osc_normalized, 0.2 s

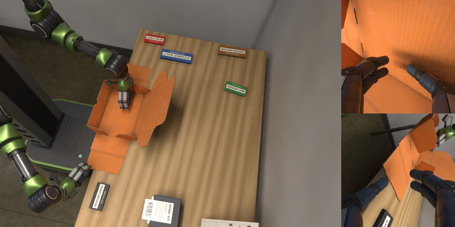R 403 -310 39, 31 83 -46, 16 43 89, 37, tips 0 -26 144, 12 28 146, -12 28 146. L 485 34 30, 16 -57 -81, 2 82 -57, 30, tips 0 23 144, 12 -24 147, -12 -24 147. Base. Camera 783 -508 1200, -6 42 -91, 98 21 2

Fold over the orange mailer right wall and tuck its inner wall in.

[-0.003, 0.061, -0.084, 0.000, 0.000, 0.000, 0.55, 0.000, 0.007, 0.004, 0.000, -0.014, 0.002, 0.000, -0.014, 0.002, 0.000, 0.000, 0.000, 0.000, 0.000, 0.000, -0.05, 0.000, 0.000, 0.000, 0.000, 0.000, 0.000, 0.000, 0.000, 0.000, 0.000, 0.000, 0.000]
